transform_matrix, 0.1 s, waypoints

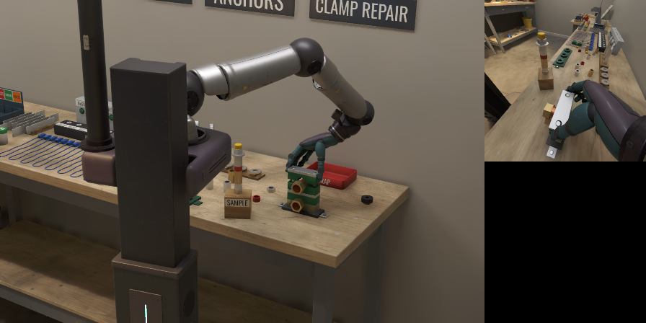R 490 -200 124, -49 11 -87, 21 98 0, 86, tips 14 -1 126, 22 100 125, 3 100 125, -12 94 121, -27 94 107. Base. Camera -1503 -717 969, 88 31 -37, 34 -94 0
matrix: -0.846 0.211 -0.489 0.490 0.182 0.978 0.106 -0.200 0.501 0.001 -0.866 0.124; gripper: 0.086; thumb: 0.014 -0.001 0.126; index: 0.022 0.100 0.125; middle: 0.003 0.100 0.125; ring: -0.012 0.094 0.121; little: -0.027 0.094 0.107
base: 0.000 0.000 0.000

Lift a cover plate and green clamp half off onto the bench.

matrix: -0.846 0.217 -0.486 0.490 0.188 0.976 0.108 -0.199 0.498 0.000 -0.867 0.135; gripper: 0.073; thumb: 0.016 0.047 0.122; index: 0.021 0.068 0.126; middle: 0.004 0.082 0.125; little: -0.027 0.095 0.107
